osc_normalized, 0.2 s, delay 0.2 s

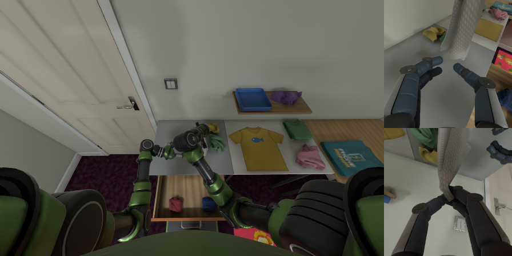R 514 -37 1144, 65 1 -76, -30 92 -24, 0, tips 0 2 142, 12 0 146, -12 -3 144. L 481 57 966, 48 -73 -49, -84 -55 -1, 20, tips 0 19 145, 12 -18 146, -12 -18 146. Base. Head 0 55. Camera 105 1 1738, 57 0 -82, 0 -100 0

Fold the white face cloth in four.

[0.000, 0.000, 0.000, 0.000, 0.000, 0.000, 1.00, 0.000, 0.000, 0.000, 0.000, 0.000, 0.000, 0.000, 0.000, 0.000, 0.059, -0.046, -0.009, -0.007, -0.007, -0.045, 0.65, 0.000, 0.000, 0.000, 0.000, 0.000, 0.000, 0.000, 0.000, 0.000, 0.000, 0.000, 0.000, 0.000, 0.000]
